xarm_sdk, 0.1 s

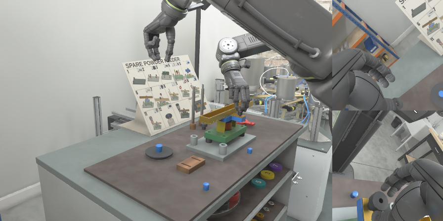R 428 -118 149, -5 5 -100, -79 61 7, 31, tips 13 17 104, 19 61 106, 5 60 105, -8 34 55, -18 33 50. L 534 139 320, 0 0 -100, -100 0 0, 25, tips 13 -21 105, 20 -58 105, 5 -58 105, -8 -34 56, -18 -33 50. Base. Camera 29 688 397, 64 -71 -29, -75 -67 0
right.set_servo_cartesian([428.2, -117.6, 148.5, 175.9, 0.5, -127.4])
right.set_gripper_position(328)
right.move_thumb(12.6, 17.1, 104.2)
right.move_index(19.4, 61.2, 105.7)
right.move_middle(4.9, 60.5, 104.7)
right.move_ring(-8.5, 34.3, 55.2)
right.move_little(-18.0, 32.6, 49.9)
left.set_servo_cartesian([534.3, 138.6, 320.3, 179.8, 0.0, -89.9])
left.set_gripper_position(261)
left.move_thumb(12.9, -20.6, 104.6)
left.move_index(19.7, -57.9, 104.9)
left.move_middle(5.4, -58.0, 105.3)
left.move_ring(-8.0, -34.0, 55.9)
left.move_little(-17.7, -33.1, 50.4)
base.move(0.0, 0.0, 0.0)

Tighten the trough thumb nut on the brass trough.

right.set_servo_cartesian([427.9, -118.4, 148.6, 176.2, -0.2, -125.0])
right.set_gripper_position(331)
right.move_thumb(12.7, 16.7, 104.3)
right.move_index(19.4, 61.1, 105.7)
right.move_ring(-8.5, 34.3, 54.7)
right.move_little(-17.8, 32.4, 49.8)
left.set_servo_cartesian([533.8, 138.9, 320.5, 179.8, 0.0, -89.9])
left.set_gripper_position(265)
left.move_thumb(13.1, -19.7, 104.5)
left.move_index(20.2, -57.6, 105.4)
left.move_middle(5.4, -57.7, 105.3)
left.move_ring(-8.0, -34.0, 56.0)
left.move_little(-17.6, -33.1, 50.5)
